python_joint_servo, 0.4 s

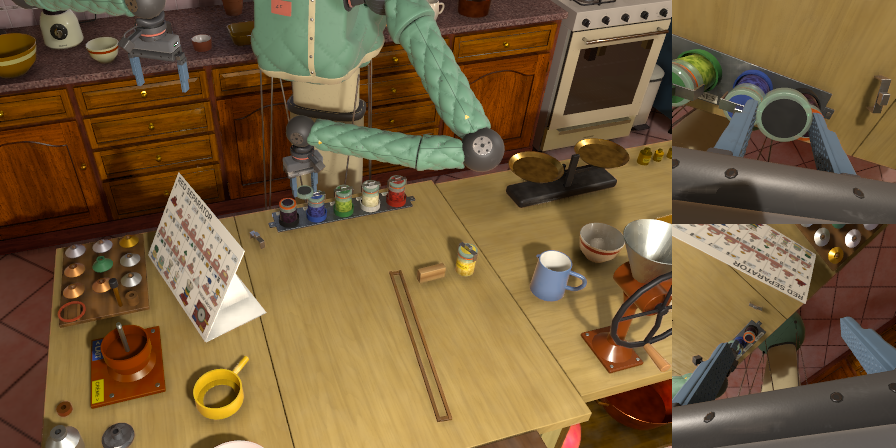R joints 96 53 -82 125 -80 98 -107, 614 -191 577, 0 0 -100, 0 -100 0, 110. L joints 45 43 -89 135 45 -92 130, 395 83 147, 0 0 -100, 64 -77 0, 52. Torso joints 941. Base. Camera 1822 592 1297, -73 -21 -65, -27 96 0
right.servo_j([1.670, 0.922, -1.428, 2.182, -1.398, 1.718, -1.865])
right.gripper.move(0.110)
left.servo_j([0.779, 0.749, -1.560, 2.349, 0.780, -1.600, 2.276])
left.gripper.move(0.052)
torso.move(0.941)
base.move(0.000, 0.000, 0.000)

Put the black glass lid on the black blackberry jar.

right.servo_j([1.672, 0.922, -1.426, 2.186, -1.396, 1.719, -1.861])
left.servo_j([0.798, 0.647, -1.586, 2.259, 0.780, -1.591, 2.174])
left.gripper.move(0.043)
